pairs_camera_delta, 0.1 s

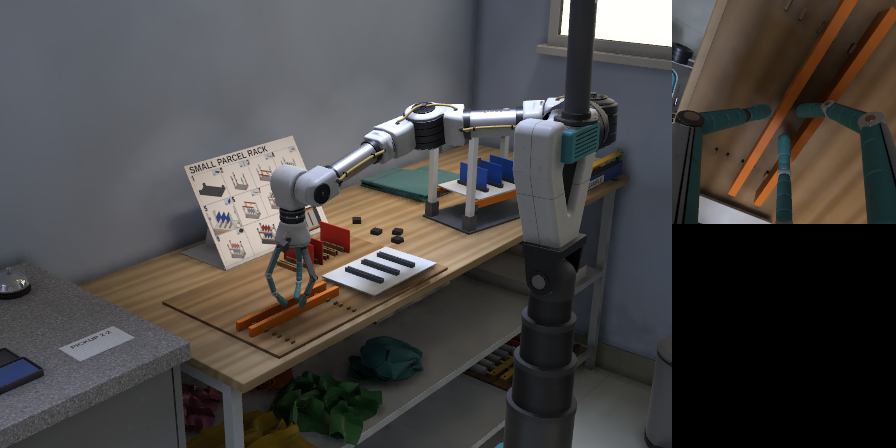R -99 180 2050, 0 94 35, -75 -23 62, 33, tips 0 -23 199, 20 11 199, -20 12 200. Base. Camera 945, 0 -93 -36

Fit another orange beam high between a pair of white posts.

position x=+1 y=+6 z=+3 rotation rx=+0.5 ry=-0.4 rz=-0.2 grip=+1 thumb thumb_x=+0 thumb_y=+1 thumb_z=+0 index index_x=+0 index_y=+0 index_z=+0 middle middle_x=+0 middle_y=+0 middle_z=+0 | base forward=+0 left=+0 turn_left=+0.0
